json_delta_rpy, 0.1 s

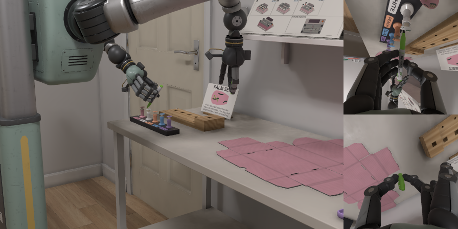R 574 -211 182, 5 9 -99, 49 86 10, 5, tips 0 -12 144, 23 89 140, 0 10 145, -23 78 145. L 456 110 125, 28 -73 -62, 94 35 0, 6, tips 0 13 144, 23 -11 146, 0 -11 146, -23 -10 146. Base. Camera -445 -1340 448, 55 80 -23, 83 -56 -1

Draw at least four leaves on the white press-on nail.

{"right": {"grip": 0.00}, "left": {"position": {"x": -1.3, "y": 2.0, "z": 0.8}, "rotation": {"roll": -0.9, "pitch": -0.2, "yaw": 1.5}, "grip": 0.00}}
